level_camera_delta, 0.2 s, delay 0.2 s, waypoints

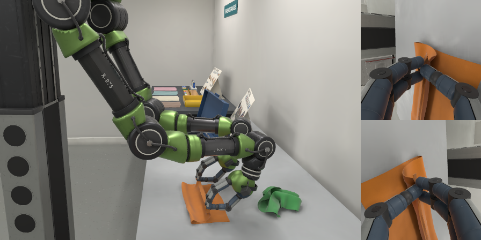R 96 487 889, -81 58 -7, -58 -82 3, 0, tips 0 -7 145, 12 2 146, -12 3 147. L 78 488 1091, -82 57 -8, 57 82 5, 0, tips 0 8 145, 12 -4 147, -12 -2 146. Base. Camera 1351, 0 24 97, 100 -1 0

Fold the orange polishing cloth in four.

R500501500500500499500t500520489i500485492m500483491 L501501500500500500500t500480489i500517491m500515492 B500500500
